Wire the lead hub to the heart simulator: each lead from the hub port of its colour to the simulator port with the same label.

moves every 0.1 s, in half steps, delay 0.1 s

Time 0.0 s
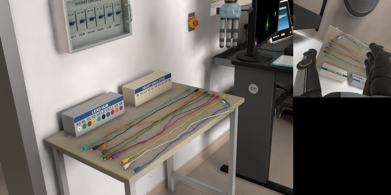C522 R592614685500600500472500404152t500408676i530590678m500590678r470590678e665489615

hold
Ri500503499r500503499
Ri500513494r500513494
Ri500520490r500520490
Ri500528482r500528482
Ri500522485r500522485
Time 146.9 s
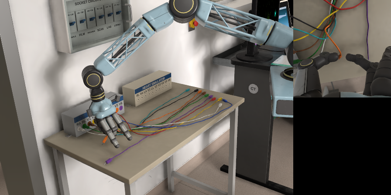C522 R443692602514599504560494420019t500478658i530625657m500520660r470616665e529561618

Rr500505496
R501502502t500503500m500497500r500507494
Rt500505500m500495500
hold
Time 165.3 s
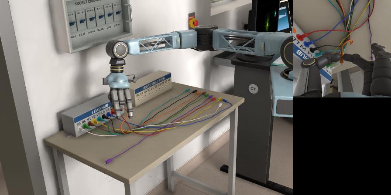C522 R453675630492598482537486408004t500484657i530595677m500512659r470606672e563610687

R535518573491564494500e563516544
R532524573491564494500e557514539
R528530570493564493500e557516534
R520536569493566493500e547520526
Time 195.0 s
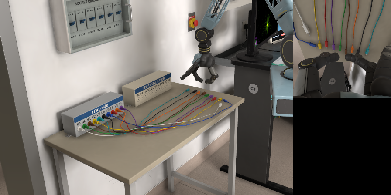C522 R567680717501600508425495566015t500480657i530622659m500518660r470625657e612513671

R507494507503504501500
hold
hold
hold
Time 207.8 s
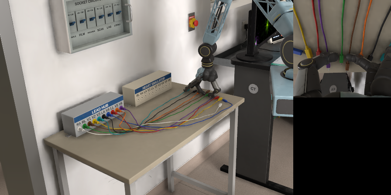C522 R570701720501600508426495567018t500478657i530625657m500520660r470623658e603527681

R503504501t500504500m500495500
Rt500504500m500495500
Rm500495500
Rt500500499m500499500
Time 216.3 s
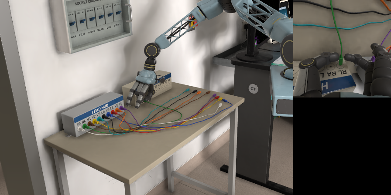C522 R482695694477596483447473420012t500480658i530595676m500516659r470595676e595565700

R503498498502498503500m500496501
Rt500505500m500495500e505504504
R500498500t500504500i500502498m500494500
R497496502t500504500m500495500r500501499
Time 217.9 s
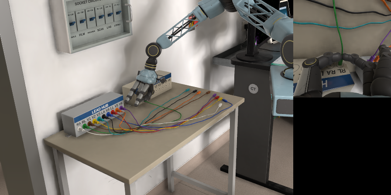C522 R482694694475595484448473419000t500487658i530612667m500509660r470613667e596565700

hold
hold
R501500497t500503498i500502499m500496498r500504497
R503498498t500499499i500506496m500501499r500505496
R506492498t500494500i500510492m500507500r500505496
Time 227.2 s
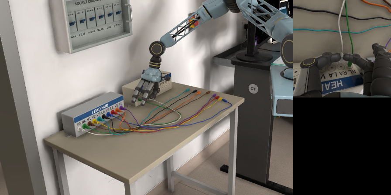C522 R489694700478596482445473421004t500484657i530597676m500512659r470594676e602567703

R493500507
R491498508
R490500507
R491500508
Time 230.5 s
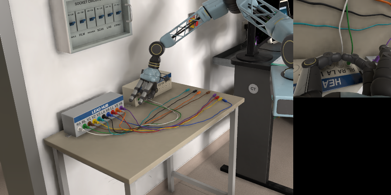C522 R486694700476596483448473419000t500486658i530612667m500508659r470607671e601568703

R497498499i500492505r500503498
R499498498t500508495i500492505
hold
hold
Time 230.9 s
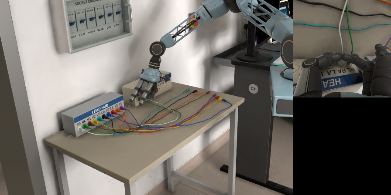C522 R486694700475595484448473419000t500487658i530603673m500508659r470605672e602567703

R499498498i500499500m500488493r500504497
R502498499t500505497i500506496m500493496r500505496
R505490497t500498499i500514491m500503499r500514490
R509482496t500494501i500516490m500509501e514490503
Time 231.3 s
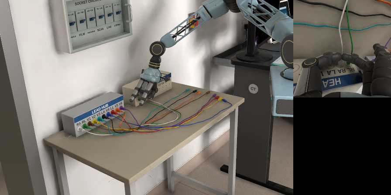C522 R487694700475595484448473419000t500486658i530602673m500508659r470605672e602567703

R520474491t500493500i500516489m500511501r500520484
R532470490500506500500t500494500i500514489r500512490
R547470488499520496500t500497500m500504501r500505496
R564472484498536494500m500501500r500504496
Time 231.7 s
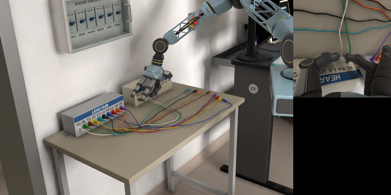C522 R491689698474595485446473420014t500480658i530621660m500518660r470622659e606562703

R580478487499548491500r500502498
R593482491499556491500
R597486497499560491500e516402446
R597490504498562489500
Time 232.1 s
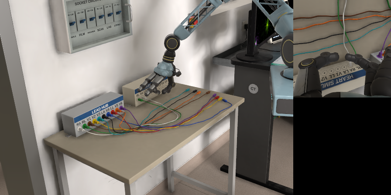C522 R508685696475597493421476444015t500479658i530624657m500518660r470625657e610543695

R596494517498562489500
R591496528498562489500
R587498540498562489500
R582500551498562489500
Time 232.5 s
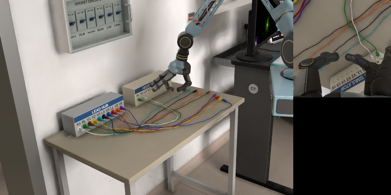C522 R529683701481598503402481489015t500479658i530624657m500518660r470625657e612525682

R574502563499560488500
R565502572499560488500e495492489
R555502581499560488500
R549506587498562489500
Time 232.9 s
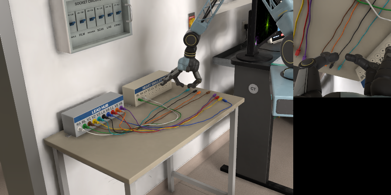C522 R542684713489599507404488526015t500479658i530624657m500518660r470625657e611522679

R539506587499560491500
R533506581499554491500
R533502570500540493500
R530502555501526494500
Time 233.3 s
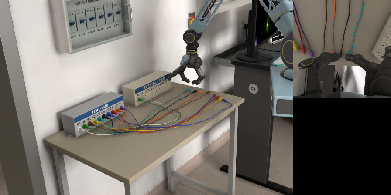C522 R550685730498600508422494562015t500479658i530624657m500518660r470625657e609525681

R526502538502514496500
R518502524
R512500511
hold
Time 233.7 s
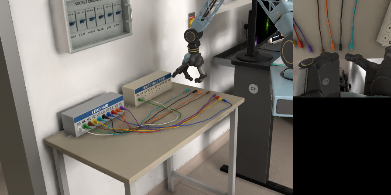C522 R555685738501600509427495568015t500479658i530624657m500518660r470625657e610527683

hold
hold
hold
R492518488501498502500t500498500m500502500
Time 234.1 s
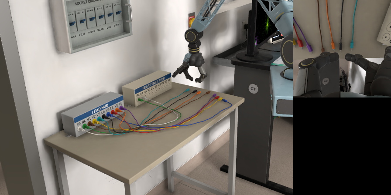C522 R555685738501600509427495568015t500479658i530624657m500518660r470625657e610527683

R482536476502498503500
R477550472502498503500e472522509
R480550477502500503500
R487548485502500503500
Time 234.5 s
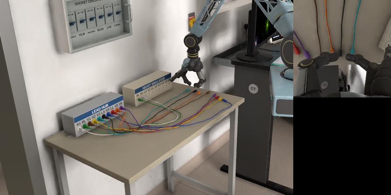C522 R552692734500599510426493567019t500478658i530624657m500520660r470625657e606529684

R492542491
R497534495
R502526499
R510514508
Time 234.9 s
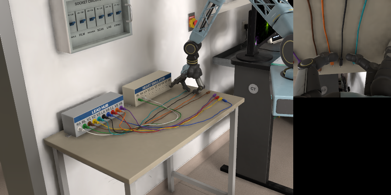C522 R550700732498599511427492567019t500478658i530624657m500520660r470625657e601534685

R517506515
R522504522
R519504521
R512504514
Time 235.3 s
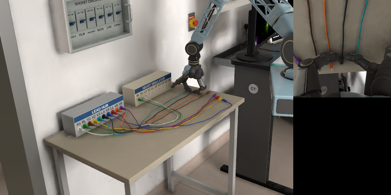C522 R553701735499599511427492567018t500478657i530624657m500520660r470625657e602535687

R507504507
hold
Rt500501501m500498500
Rt500505501m500495500
R502504503
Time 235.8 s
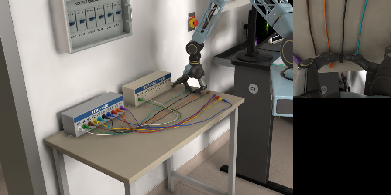C522 R554701736499599511427492568018t500479657i530624657m500520660r470625657e603536688

Rm500495500
R502504503t500503501m500495500
Rt500500501m500495500
Rt500500499i500499501m500497499r500499501
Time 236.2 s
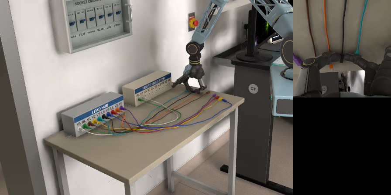C522 R554701736499599511427491567008t500483658i530624657m500515660r470625657e603536688

Rt500503498i500495505m500493496r500495504
Rt500506497i500493506m500490494r500493506
Ri500493506r500493506
Ri500492506r500492506
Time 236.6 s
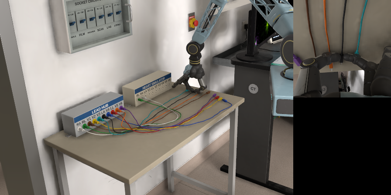C522 R554701736498599511427491567006t500484657i530621660m500513659r470621660e603536688

Ri500492506r500492506
Ri500492506r500492506
Ri500492505r500492505
Ri500492505r500492505
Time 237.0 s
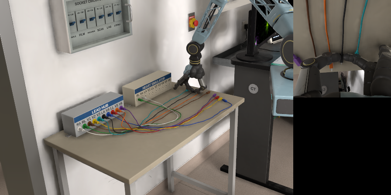C522 R554701736498599511427491567005t500484657i530612667m500513659r470612667e603536688

Rr500492505
Ri500493504r500492504
hold
hold
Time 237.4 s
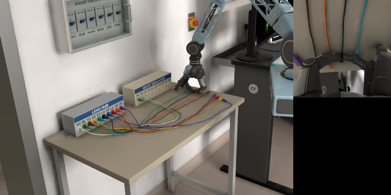C522 R554701736498599511427491567005t500484657i530606671m500513659r470603673e603535688

Rr500495502
hold
hold
R502496499
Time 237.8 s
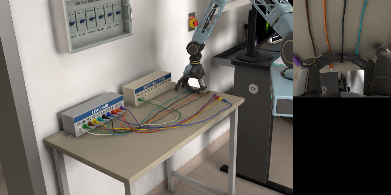C522 R554701736498599512427490567005t500484657i530605672m500513659r470598675e604535688

R502486499499498498500t500508496i500496502m500485492r500499500
R499470496499496498500t500512493m500479488
R497458488498492501500t500509495i500497501m500484491r500499501
R487450470499476503500t500506497i500496502m500490495r500497502
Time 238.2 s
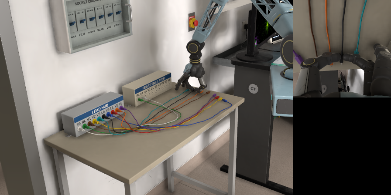C522 R554698736498599511425491566004t500484657i530600674m500512659r470596675e606532686

R478448452499458506500i500496502r500497501
R462458436500444507500t500508496i500496502m500488493r500499501
R450470430500438507500t500509495m500485491e539486500
R439482428500434507500t500510494m500483490r500501500
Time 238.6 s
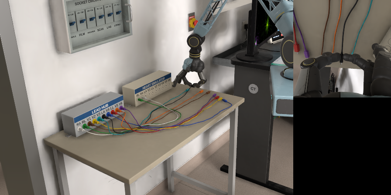C522 R550689728492599510412488546005t500484657i530597676m500512660r470594677e611526684

R433490432498434508500t500512493m500481488
R428496435498434508500t500513493i500499500m500479487
R423502443498436508500
R419506451498436508500t500514492
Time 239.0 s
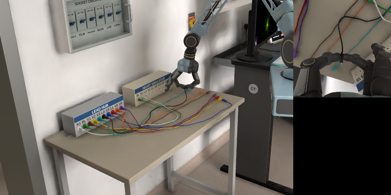C522 R535687712483599503401483496004t500484657i530595676m500512659r470594677e616530688

R414508459498436511500
R412512465499434510500
R409512472499434510500e498592554
R407516483498436508500e491604554
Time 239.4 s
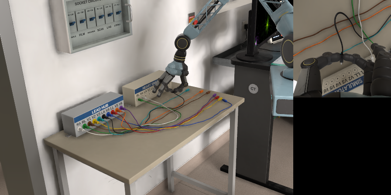C522 R517688704478597493414478453004t500485657i530594676m500512660r470594677e616544697

R410518495498440508500e482608548
R418520504498448508500e474598537
R432520510500460507500e471582525
R451518514501478504500e473558513
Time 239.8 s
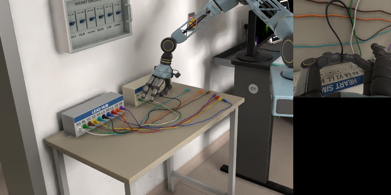C522 R502692702478596484438474426004t500485657i530594676m500512660r470594677e612560704

R467514515501492502500
R481508511501498502500t500512493m500480488
R490502507t500508496i500498501m500485492r500498501
R496500505t500506497m500489494
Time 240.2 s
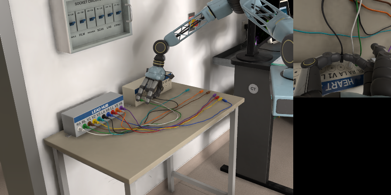C522 R494695705479596482446473420004t500485657i530594676m500512660r470594677e608569706

Rr500499500
Ri500500499
Ri500501499r500501499
hold
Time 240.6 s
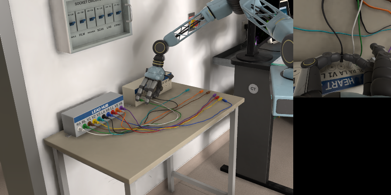C522 R493695706478596482447473420004t500484658i530592677m500512660r470593677e607569706

hold
R498498501
R496496501500502500500
R492496503
R492498506
